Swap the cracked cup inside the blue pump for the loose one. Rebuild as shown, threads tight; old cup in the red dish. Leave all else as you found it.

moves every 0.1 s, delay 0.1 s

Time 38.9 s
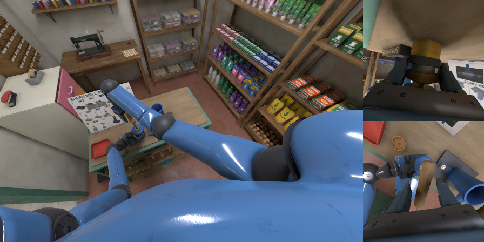C558 R421655352500600499541500591056e485602304 L421710353545550574415500552067e434649247

R500502500500460500460
R501499500500450500460
R501499499500449500490
R500499500500449501490
R500499500500448501490
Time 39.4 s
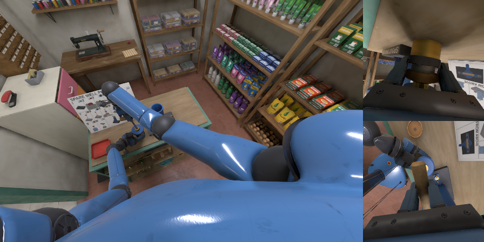C558 R420656352501600500465501594025e484601305 L421710353545550574415500552067e434649248

R500499500500448501490
R501499500500449500470
R501499500500449500500
R500499500500448500500
R500499500500449500500
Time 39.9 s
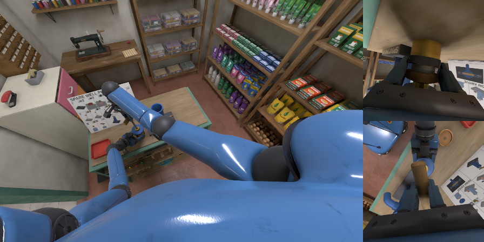C558 R421656352500600500402500522025e485602304 L421710353545550574415500552067e434649247

R500499500500449500500
R500499500499448501500
R500499500499448500500
R500499499500449500500
R500499499500449501500
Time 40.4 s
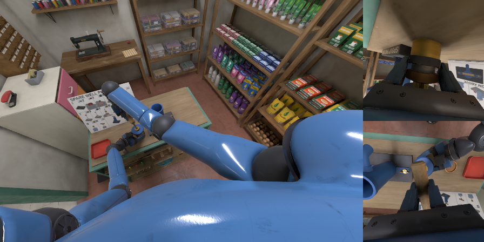C558 R420656352501600500428500431025e484601304 L421710353545550574415501552067e434649247

R500499500499449500500
R500499500499448500500
R500499499499448500500
R500499499500448500500
R500499499499449500500
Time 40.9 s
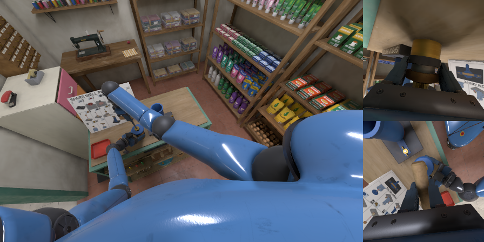C558 R420656352501600500518500402025e484601304 L421710353545550574415501552067e434649247

R501499499499449500500
R501499499499449500500
R500499499499448500500
R500499499499448500500
R500499499499449500500
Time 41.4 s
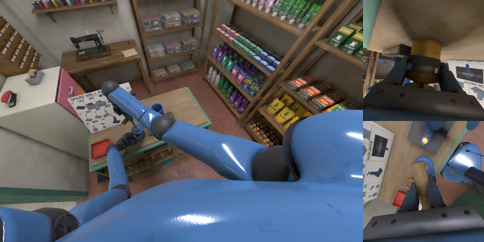C558 R420656352500600500592500461025e484602304 L421710353545550574415501552067e434649247

R501499499499449500500
R501499499500449500500
R501499499500448500500
R500498499499452500500
R500496500500471500500
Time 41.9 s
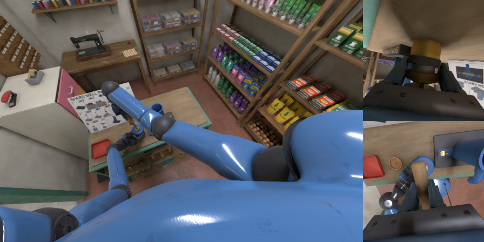C558 R420656352500600500584500554025e485602304 L421710353545550574415500552067e434649247

R501494500500490500500
R501493499
R500493499
hold
R501498500
